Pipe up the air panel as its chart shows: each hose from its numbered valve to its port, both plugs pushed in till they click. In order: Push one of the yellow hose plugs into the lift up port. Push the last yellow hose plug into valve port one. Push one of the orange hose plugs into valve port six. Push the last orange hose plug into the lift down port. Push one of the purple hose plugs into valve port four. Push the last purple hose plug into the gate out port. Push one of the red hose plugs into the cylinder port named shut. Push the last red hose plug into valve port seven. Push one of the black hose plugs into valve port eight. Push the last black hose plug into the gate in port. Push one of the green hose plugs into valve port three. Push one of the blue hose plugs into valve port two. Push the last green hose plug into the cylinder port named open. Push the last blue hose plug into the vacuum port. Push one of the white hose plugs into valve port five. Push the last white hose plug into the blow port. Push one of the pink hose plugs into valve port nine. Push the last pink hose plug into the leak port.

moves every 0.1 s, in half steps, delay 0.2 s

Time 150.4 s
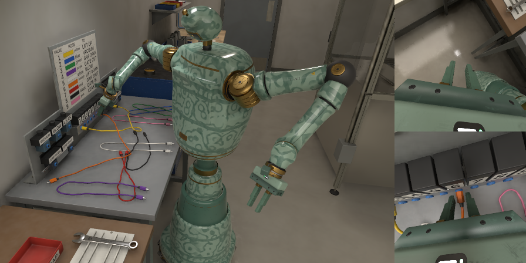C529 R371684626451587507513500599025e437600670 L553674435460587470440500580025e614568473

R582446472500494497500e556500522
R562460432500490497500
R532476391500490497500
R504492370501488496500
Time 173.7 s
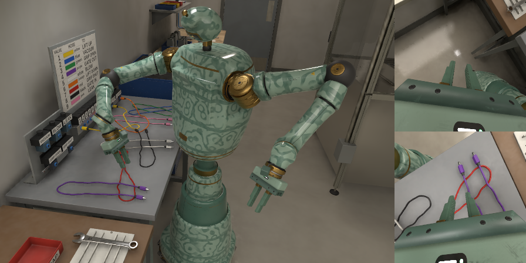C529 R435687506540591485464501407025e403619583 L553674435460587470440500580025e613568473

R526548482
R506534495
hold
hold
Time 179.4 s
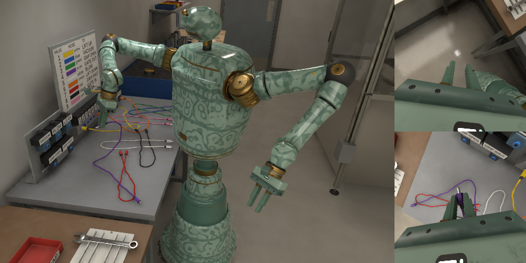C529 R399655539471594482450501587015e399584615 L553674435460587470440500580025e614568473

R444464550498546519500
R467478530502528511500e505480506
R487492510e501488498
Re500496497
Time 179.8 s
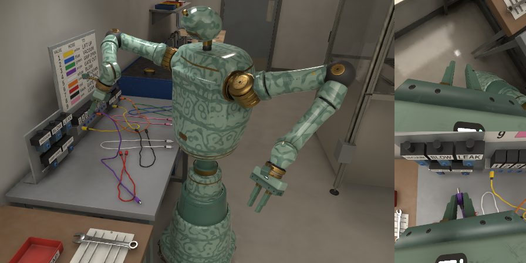C529 R387647550453588493487501599015e402580622 L553674435460587470440500580025e614568473

hold
hold
hold
B500500499
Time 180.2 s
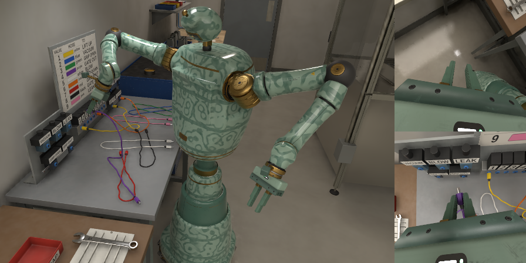C529 R385646551451587496492500600015e402578622 L553674435460587470440500580025e613568473

B500499488
B499498470
B499497454
B499496446
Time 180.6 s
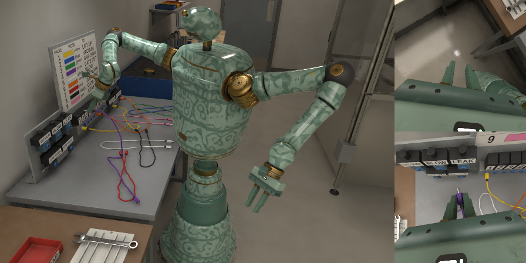C529 R385646555451587498495499600015e403578623 L550674434459587471442500582025e612568472

B498496444
B498496452
B499497468
B500499485
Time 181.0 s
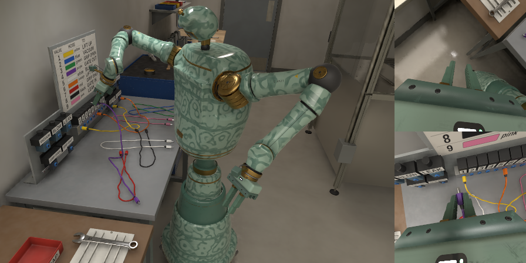C529 R385647578451587505510500599015e413578642 L529674433455587478456500590025e597568460

R501500498500500500500
hold
hold
hold
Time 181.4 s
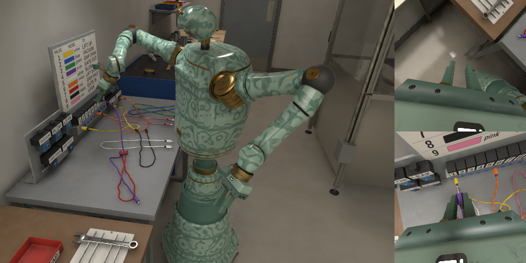C529 R386647584451587507514500599015e418578649 L524674433454587480459500591025e591568457

hold
hold
hold
hold
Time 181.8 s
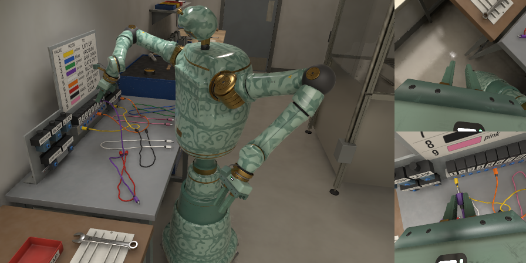C529 R386647584451587507514500599015e418578649 L524674433454587480459500591025e591568457

hold
R512522517497500483500
R525546531495500463500
R534568546494500447500
R533582557492500441500
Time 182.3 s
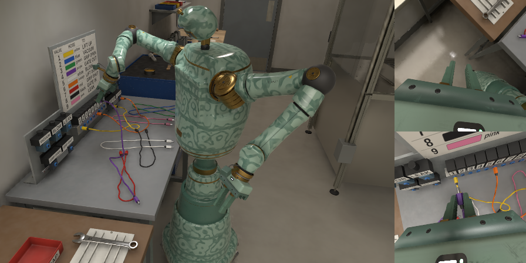C529 R387648585456589507514500599015e418580651 L524674433454587480459500591025e591568457

R519594564494500469500
R500598564500500504500
R470586552505500537500
R441564533507500556500e506548507
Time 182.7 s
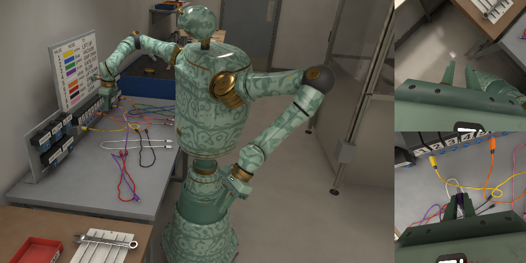C529 R393665596488599502514500599015e423589660 L524674433454587480459500591025e591568457

R432546515507498552500e494540493
R438532507503498537500e491526487
R448522503502498521500e489512486
R462516502
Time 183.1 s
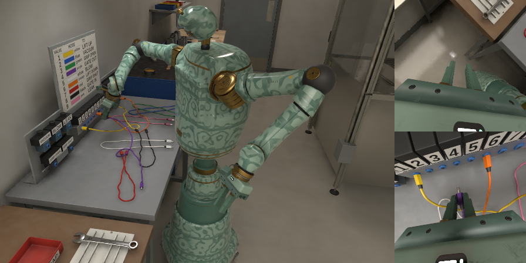C529 R383681605459591507514499599015e424599662 L524674433454587480459500591025e591568457

R478506501
hold
hold
hold
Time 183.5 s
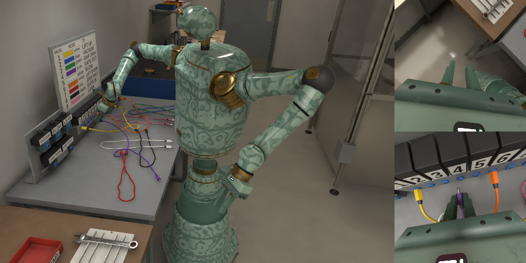C529 R374685605451587507513499599015e422601660 L524674433454587480459500591025e591568457

hold
R498500505
R493500510
R492500514
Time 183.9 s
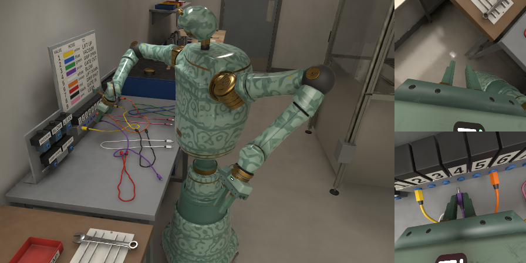C529 R374685605451587507513500599015e422601660 L524674433454587480459500591025e591568457

R492500512
R492500507
R492500503
R490498502
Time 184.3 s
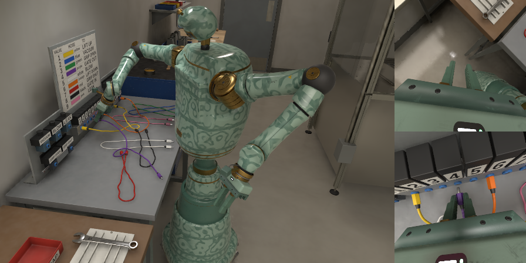C529 R372685608451587507513500599015e423601661 L524674433454587480459500591025e591568457

R490498502
R488498501
R488500501
hold
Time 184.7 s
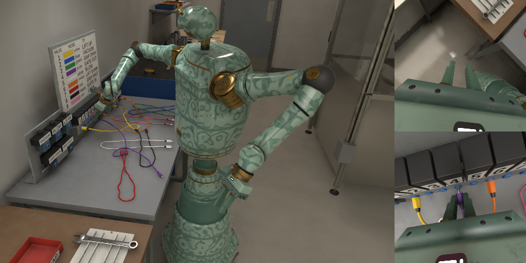C529 R370685608451587507513500599015e423601661 L524674433454587480459500591025e591568457

R493500501
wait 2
R486500502
R477500503
R474500504
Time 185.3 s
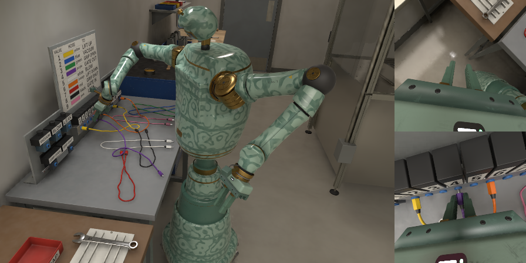C529 R370685609451587507513500599015e423600661 L524674433454587480459500591025e591568457

R470500504
R470500504
R479500502
R488500503
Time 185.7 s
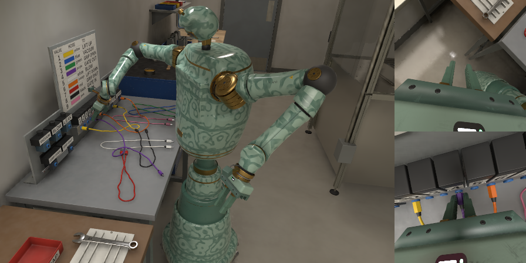C529 R367685609452588507513500599015e422600660 L525674433454586480459500591025e591568457

R496500500
R502500501
R505500498
hold
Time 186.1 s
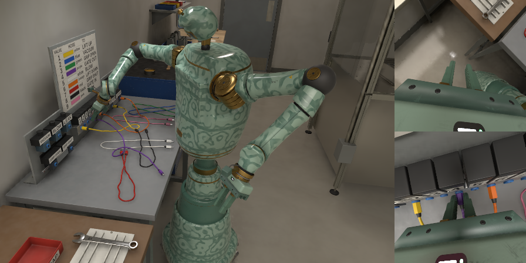C529 R367685609452587507513500599015e423601660 L524674433454587480459500591025e591568457

R505498498
hold
hold
R505498498498500499510
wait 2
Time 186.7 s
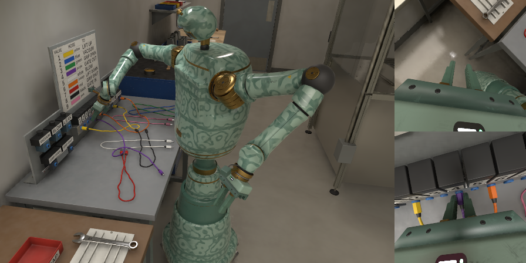C529 R367685609450587507513500599015e423601661 L524674433454587480459500591025e591568457

R502500501
hold
hold
hold
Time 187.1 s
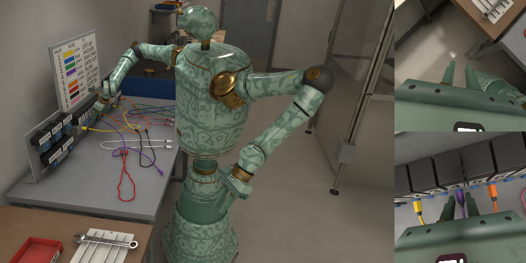C529 R368685609451587506513500599025e423601661 L524674433454587480459500591025e591568457

R519476498
R540454494501498498500
R566446490500486491500
R582450480499472482500
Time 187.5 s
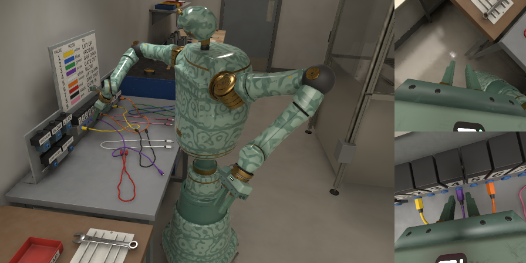C529 R371682608451587506513500599025e424600662 L524674433454587480459500591025e591568457

R584468446502456472500e506480507
R579490413505442465500e470476469
R577508392508430462500e446478436
R582520388512424464500e437488416
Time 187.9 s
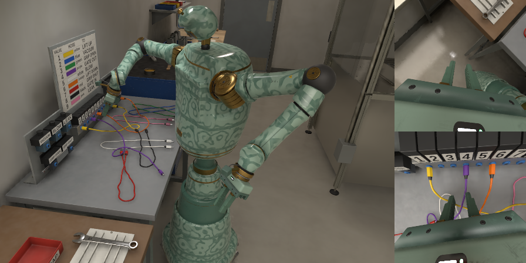C529 R388673600464593496488499599025e428597667 L524673433454587480459500591025e591568457

R588524393513420471500
R594522400513418477500
R597520403508414486500
R595520402502414496500
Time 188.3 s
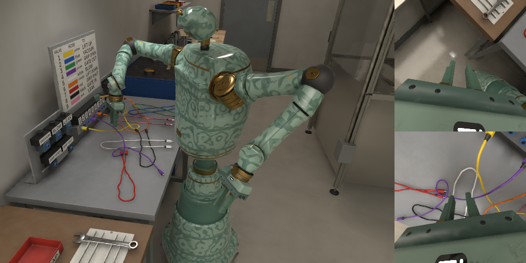C529 R405677578490599493437499577025e416594650 L524674433454587480459500591025e591568457

R597520403493414501500
R600518405483414503500
R604516407471418502500
R610516407463422499500
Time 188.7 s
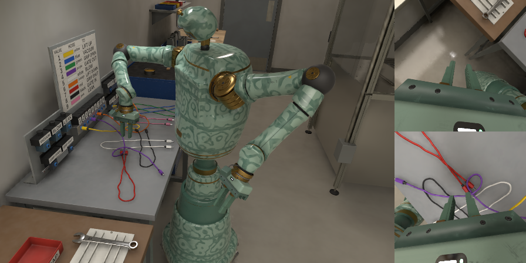C529 R423681560497600491405500532025e408598629 L524674433454587480459500591025e591568457

R617514412461426493500
R617516417463432490500
R609524429466444487500
R592534443474456486500e518558460
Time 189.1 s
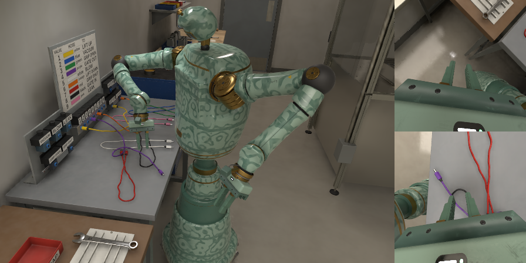C529 R449685538512594467405501468025e408609617 L524674433454587480459500591025e591568457

R563546463484474491500e519552469
R532550482e517546481
R513532495e511530496
Re504510500
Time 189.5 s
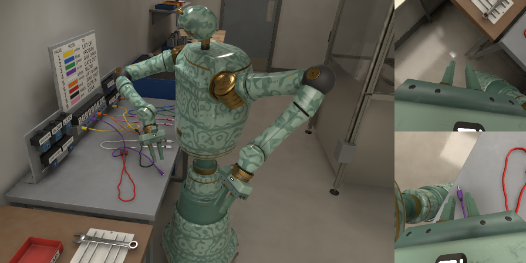C529 R465694528528587459417501445025e411622607 L524674433454587480459500591025e591568457

R500500500
hold
R501504498
R504518495
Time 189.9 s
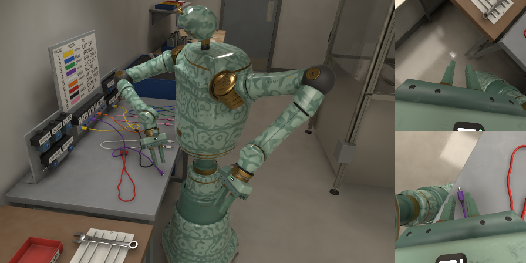C529 R466696527528586458417501445025e412625607 L524674433454587480459500591025e591568457

R506534492497500501500
R506542492
R504540495
R503532499
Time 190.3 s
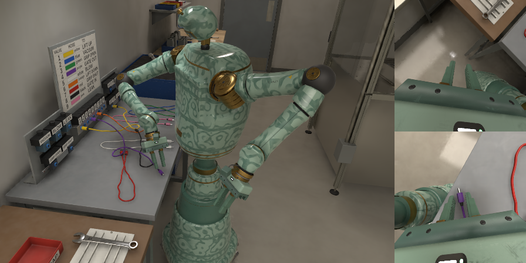C529 R467702526528586457417500445025e414629606 L524674433454587480459500591025e591568457

R502522501
R500512500
hold
hold
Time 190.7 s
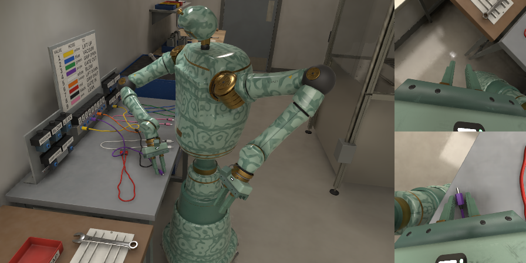C529 R468708525528586457417500445025e416633605 L524674433454587480459500591025e591568457

R500502500500500500475
hold
hold
hold
hold
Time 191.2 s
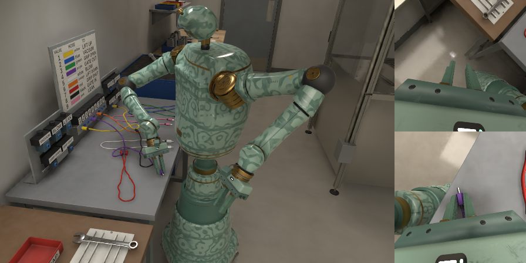C529 R468708526528586457417500445015e416633605 L524674433454587480459500591025e591568457

hold
R497474501
R492444503
R476418515502502501500
R453408531504506502500
R426416548505516502500
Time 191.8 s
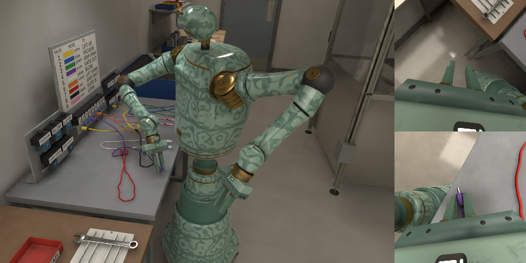C529 R467702526528586457417499445015e415630606 L524674433454587480459500591025e591568457

R406430563509524504500
R393448572513530506500
R385460579515534505500
R389470586515536505500
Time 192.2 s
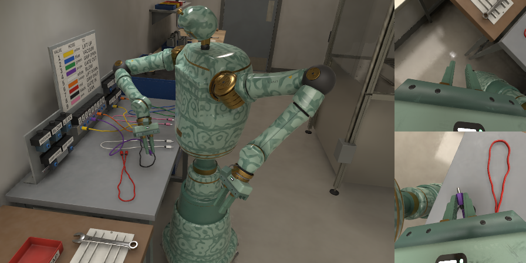C529 R452685535521588458411499454015e409614619 L524674433454587480459500591025e591568457

R393472594516540503500
R400476604516542503500e533456596
R409478613514542502500e544464597
R421480620515544500500e553472596
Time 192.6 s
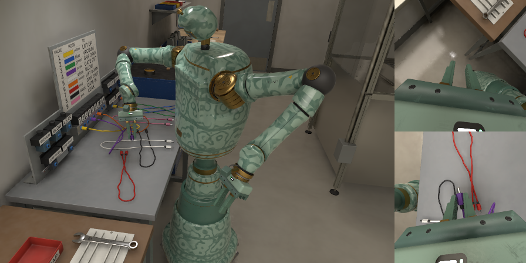C529 R432678551509592462403500476015e412602640 L524674433454587480459500591025e591568457

R432484630514548498500
R443486635512548499500
R453488637512548499500
R457488639510550498500
